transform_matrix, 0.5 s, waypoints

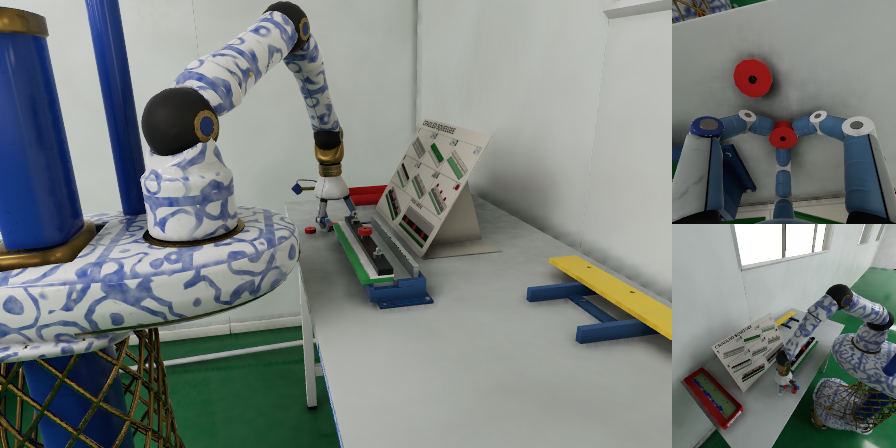R 357 433 1, 1 0 -100, 66 75 1, 24, tips 0 -21 132, 17 9 132, -18 10 132. Base. Camera 165 -772 406, 16 94 -30, 98 -18 -4
matrix: -0.753 0.658 0.009 0.357 0.658 0.753 0.000 0.433 -0.006 0.006 -1.000 0.001; gripper: 0.024; thumb: 0.000 -0.021 0.132; index: 0.017 0.009 0.132; middle: -0.018 0.010 0.132
base: 0.000 0.000 0.000

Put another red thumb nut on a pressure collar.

matrix: -0.986 0.164 0.008 0.358 0.164 0.986 0.006 0.433 -0.007 0.008 -1.000 0.063; gripper: 0.009; thumb: 0.000 -0.014 0.128; index: 0.006 0.004 0.126; middle: -0.007 0.005 0.126
